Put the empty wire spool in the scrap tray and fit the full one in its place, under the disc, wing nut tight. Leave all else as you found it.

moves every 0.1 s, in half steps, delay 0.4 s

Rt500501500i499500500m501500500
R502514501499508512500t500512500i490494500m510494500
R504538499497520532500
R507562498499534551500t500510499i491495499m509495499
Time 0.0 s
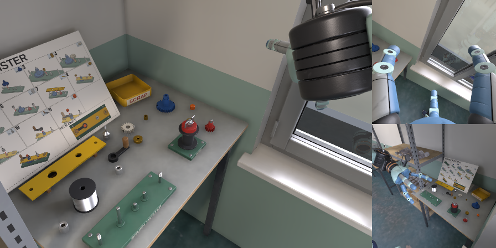C541 R564557364537543582590506457142t500418647i571541647m429541647e611491280

R507578496498548568500t500507499i491495499m509495499
R506582493499558574500t500506500i490495500m510495500
R503580490499564574500t500505500i490494500m510494500
R501576490499568572500t500506500i489494500m511494500
R499570489500572568500t500507500i490494500m510494500
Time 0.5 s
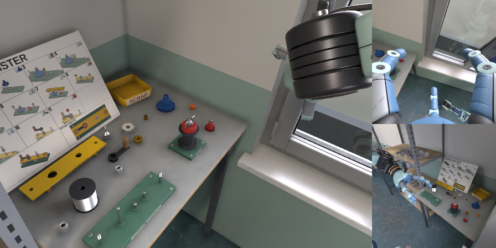C541 R565567364538554575575529441121t500431647i559534647m441534647e609492281

R494564490501574565500t500508500i490494500m510494500
R492558490502574561500t500509500i490494500m510494500
R492554492501578558500t500509500i490494500m510494500
R489550495501582556500t500509500i495497500m505497500
R488546499500582554500t500511500i496497500m504497500
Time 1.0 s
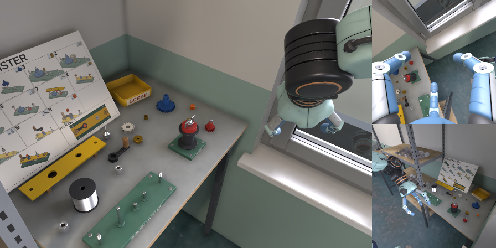C541 R566588361533578553496557418090t500442646i543525647m457525647e605493285

R487542501501582550500t500512500i496498500m504498500
R487538503500584548500t500501500i498499500m502499500
R486534507498586547500t500508498i486492496m514492496
R485530510498586545500t500504500i499499500m501499500
R486528513499590543500t500511498i489494497m511494497
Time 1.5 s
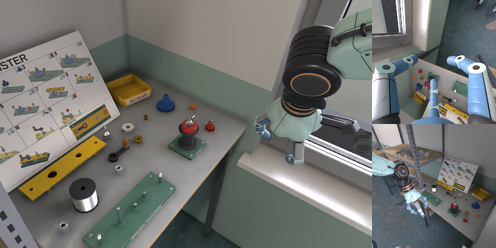C541 R562604359518593533414531460061t500459647i532519647m468519647e602495290

R487526517497590541500t500501501i505503502m495503502
R488522522495588540500i505503501m495503501
R491518527495588540500
R494516529495590540500
R495514532494588538500
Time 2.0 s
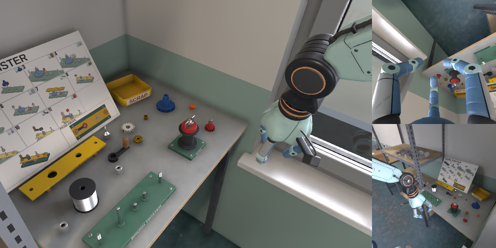C541 R558612361503597524405495532041t500468645i523514645m477514645e601496294

R497514532493582533500
R500510529495568528500
R501506519497544518500
R502502509499522510500
hold
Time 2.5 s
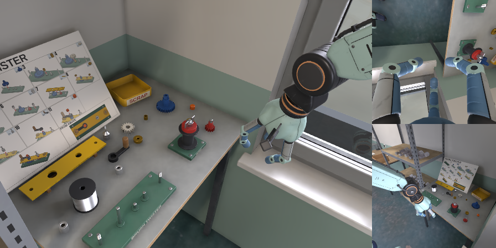C541 R555617369486596524474474593053t500466647i530517646m470517646e600499301

hold
R500500500500500500500
B504500500
B515501501
R498502501 B529503503
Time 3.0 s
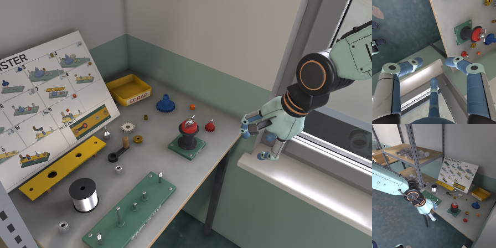C541 R556618372483595526496473596053t500466647i530517646m470517646e601499302

B542504504
B552505505
B558505505
B560505505
B558505505
B552504505
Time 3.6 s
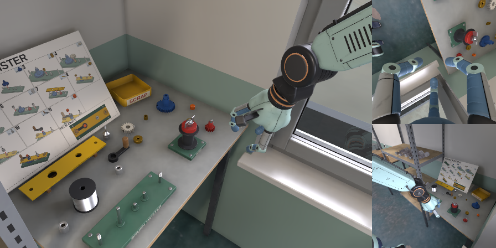C541 R545618381483595526496473596053t500466647i530517646m470517646e589499314

B543504504
B530503503
B516501501
hold
hold
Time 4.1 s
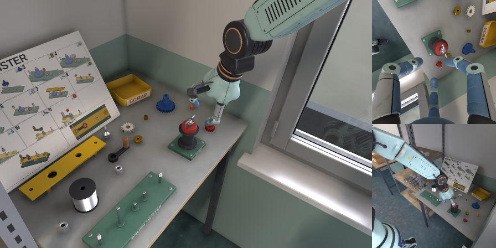C541 R522618403482595525494474596053t500466647i530517646m470517646e568499336

hold
hold
hold
hold
hold
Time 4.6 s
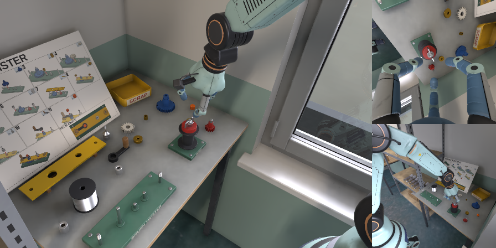C541 R518618407482595525494473596053t500466647i530517646m470517646e565499339

R488508511495490494500
R473518525491482487500
R467524534490478484500
R464524535488474484500
R465522533488474486500
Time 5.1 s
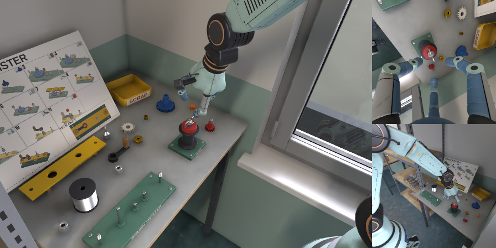C541 R518618407482595525494473596053t500466647i530517646m470517646e565499338

R465524531487474488500
R470532529485474487500
R476540524487476488500
R485544514490482491500
R495542503494488494500
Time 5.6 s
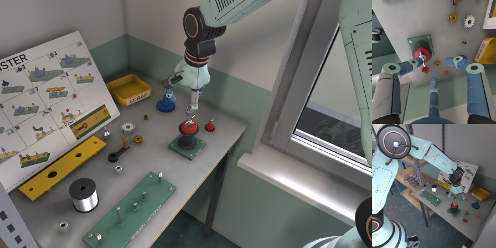C541 R509624416492599511468487594053t500466647i530517646m470517646e554512353

R501528482
R507510464500498500500
R515498463
R525500472
R536502486t500498500
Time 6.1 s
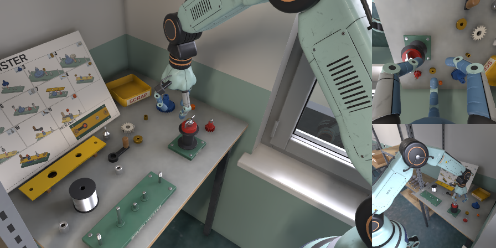C541 R505634419500600500452500588053t500466647i530517646m470517646e547522361

R538500499t500497500
R537498515
R531500530t500497501
R515500540
R497500545
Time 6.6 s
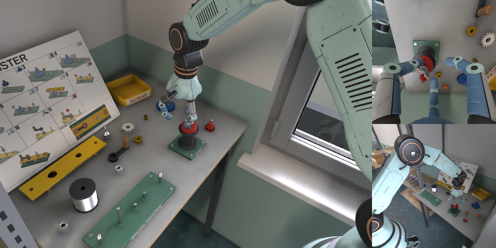C541 R511635412500600500452500587053t500467646i530517646m470517646e551517358

R478500537t500502500
R465500525
R458498508t500505499
R455500489
R463500470
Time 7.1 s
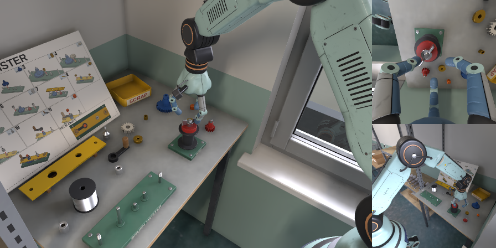C541 R515635421500600500452500588056t500461647i530517646m470517646e551521363

R479500458
R501500454
R520500460t500498500
R535500475
R543500490t500496501
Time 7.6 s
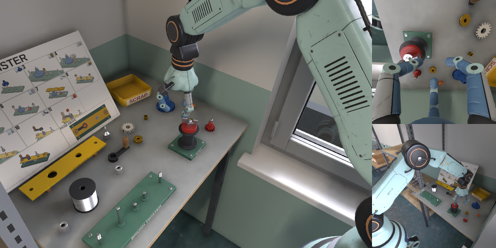C541 R505635419500600500451500587052t500467646i530517646m470517646e547522361

R541500508
R536500528t500496501
R519500539
R503500545
R482500538
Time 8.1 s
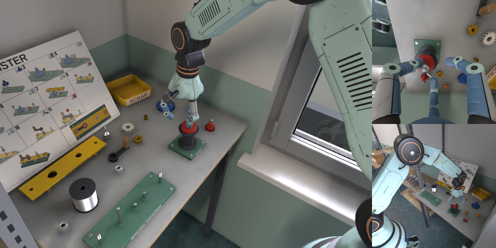C541 R511634412500600501452499588052t500467646i530517646m470517646e550517358

R466498529t500503499
R457498512t500504499
R456500493t500506499
R463500472
R474500461
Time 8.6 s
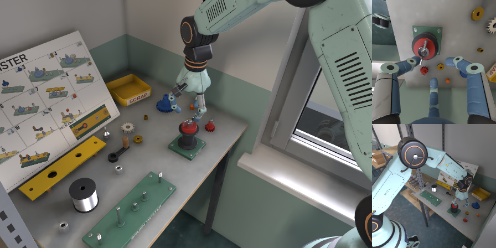C541 R514634422500600500452500588057t500460647i530517646m470517646e551521363

R497500455
R517500459
R532500470t500497501
R542500486t500496501
R542500507
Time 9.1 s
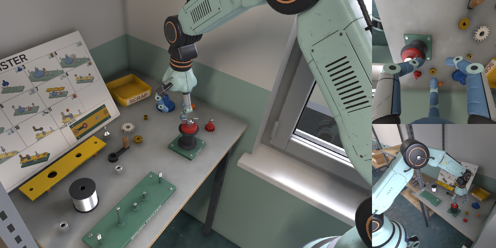C541 R505634417500600501451500587052t500468646i530517646m470517646e548520360

R537500524t500496501
R522500538
R507500544t500498500
R486500540
R469498532t500502499
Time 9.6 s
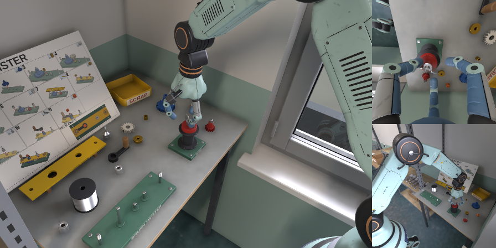C541 R514634413500600500452500588054t500465647i530517646m470517646e552516358

R460500515t500504499
R455500497t500506499
R457500476t500506499
R472500462t500503500
R493498454
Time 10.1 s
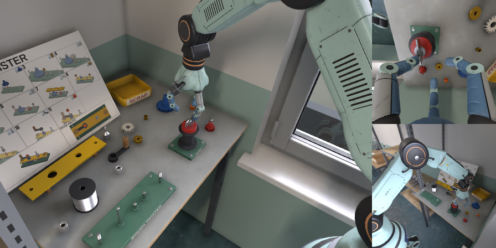C541 R513634422500600500452500588057t500459647i530517646m470517646e551521363

R513500456
R529500467t500497501
R539500483t500496501
R543500505t500496501
R541500517t500496500
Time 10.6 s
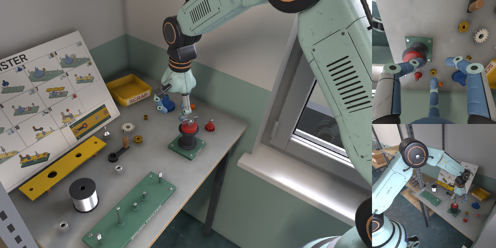C541 R506634415500600501452500587052t500468646i530517646m470517646e548519359

R524500516
R508500507t500498500
hold
Rt500501500
R501500504
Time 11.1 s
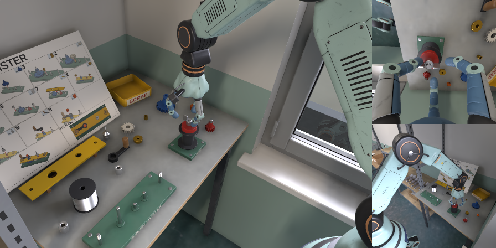C541 R515634414500600500452500588054t500464647i530517646m470517646e552516358

R502500521t500502500
R501500538
R488500540t500503500
R473500534t500504499
R461500517t500505499
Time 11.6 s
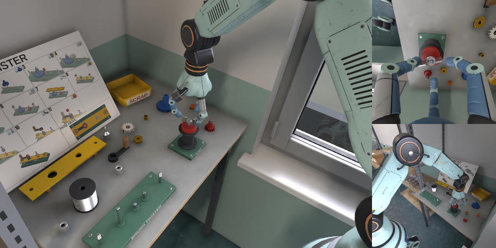C541 R516634415500600500452500588055t500463647i530517646m470517646e553516358

R456498501t500506499
R460500481
R471500466t500503499
R490500457t500501500
R507500456t500499500
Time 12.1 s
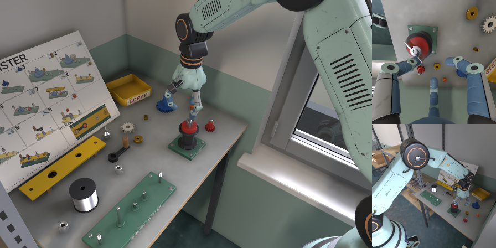C541 R510634423500600500452500588055t500463647i530517646m470517646e549522363

R526500464t500497501
R538500478t500495501
R542500498
R541500517
R527498533
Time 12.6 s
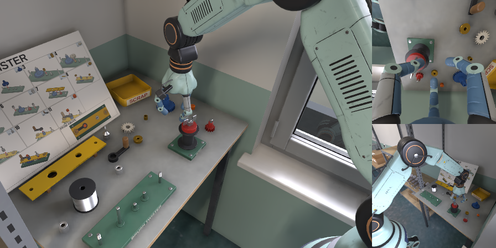C541 R506633414500600501451499587051t500470646i530517646m470517646e549518358

R516500538
R512504514
R511506485
R497506461
R481508452
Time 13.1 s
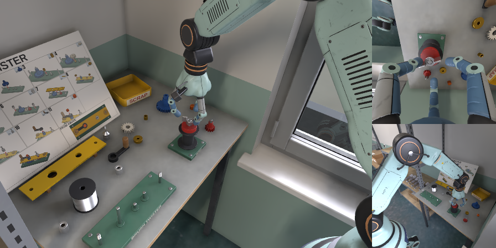C541 R516633417500600500452500588053t500465646i530517646m470517646e553517360

R483506468
R493504489
hold
hold
hold
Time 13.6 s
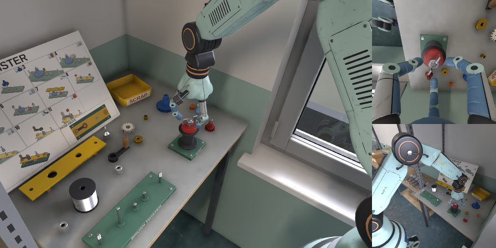C541 R515635410500600500452500588054t500465646i530517646m470517646e552515357

R502502501t500506500i495497500m505497500
Rt500512500i490494500m510494500
Rt500512500i490494500m510494500
Rt500512500i490494500m510494500
Rt500512500i490494500m510494500
Rt500508500
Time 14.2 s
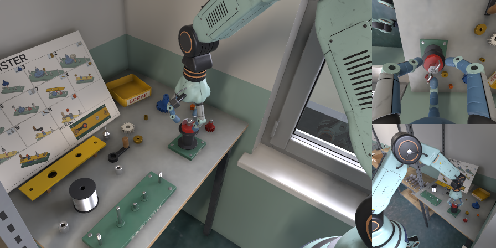C541 R515636410500600500452500588048t500469646i528516646m472516646e552515357

Rt500504498i494497497m506497497
Rt500509494i489493493m512492492
Rt500514491i484490489m517489488
R500500500500496500500i486491491m516489490
R500496500500484500500t500513493
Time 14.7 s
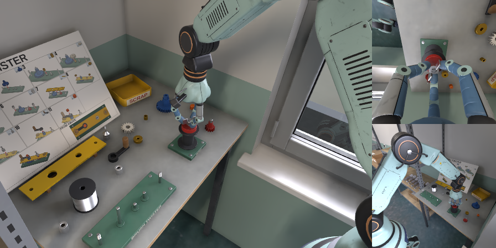C541 R515636410500600500452500588019t500484648i515509647m484510648e552515357

R500492500500470500500t500511495i489494494m512490493
R500486500500464500500t500508496i492496496m509491494
R500482500500464500500
R500474500500462500500t500509496
R497472495500466500500
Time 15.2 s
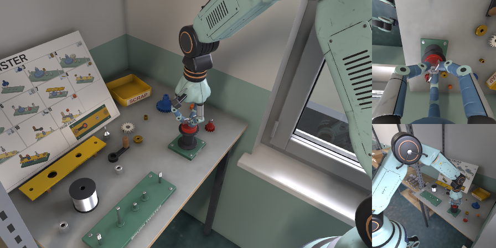C541 R515635410500600500445500583015t500484645i513507645m486509646e552515356

R482478478500480500500
R463492457
R448516444
R441542438
R446566444500502500500i493495496m509491494
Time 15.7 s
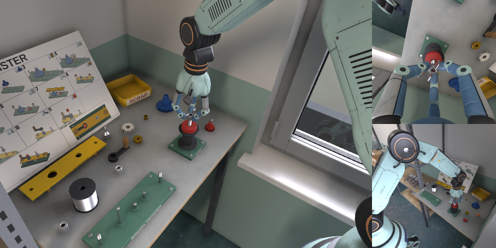C541 R514629409500600500421500561016t500484646i513508645m485508646e553512353

R456582451t500511495m510490494
R470592468499502502500t500512494i491493494m512489492
R481596480t500514493i489492493m513488491
R493582489i488492493m514488490
R497562497
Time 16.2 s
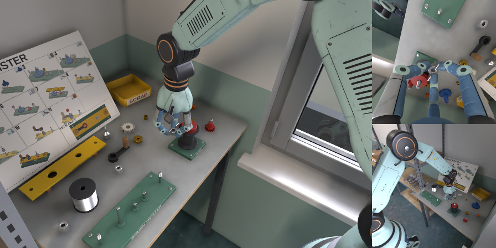C541 R501639395500600500421500561016t500483646i513507645m485508646e543517352

R500534500500502500500i489493494m514488491
R500514500
hold
hold
R500502500t500507497i494496497m507493496
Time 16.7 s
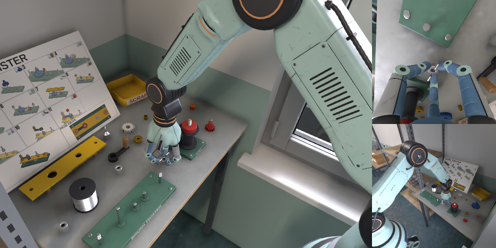C541 R497660391500600500421500561015t500484646i513507644m486508645e535528357

R500500500t500499500i500499500m501500500
R500498500t500498500i502501500m498501500
Rt500496500i504502500m497502500
Rt500490500i510506500m490505500
R499496502t500477500i518511501m481510500
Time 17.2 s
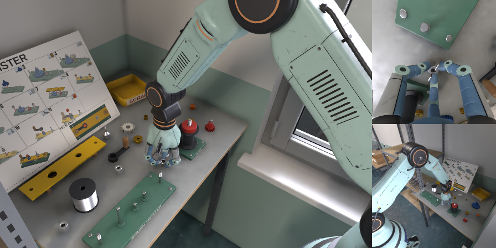C541 R497660391500600500421500562016t500484645i513507645m485508646e535528357

R499478502t500482501m485509501
R500458500500502500500t500491500
R502444501500514500500t500499500m497502500
R503436503500528500500i502501500
R506436506500534500500
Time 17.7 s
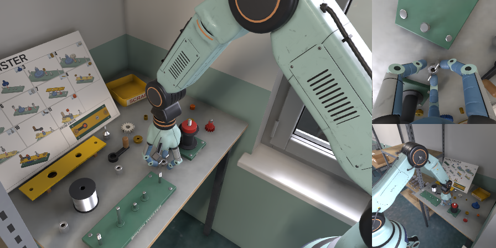C541 R497660391500600500421500562040t500470646i523513645m475514646e536527357

R510436509498536499500
R514440515498538499500
R521442521500538500500
R525448527500536500500
R531454535500536500500
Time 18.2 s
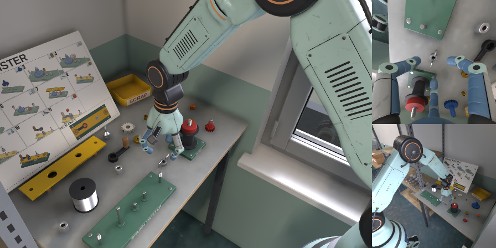C541 R498645392500600501433499574061t500461646i533519646m467519646e541519352

R536464540498536499500
R539476543498534499500
R542490546500536500500
R539506543500536500500
R529530534501536498500
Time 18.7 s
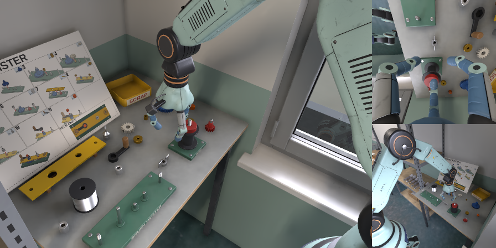C541 R504631398499600500463500593061t500461646i533519646m467519646e549512349

R517550520501534498500
R508552509500524500500
R503542503502512501500
R500526500502506501500
R499510498
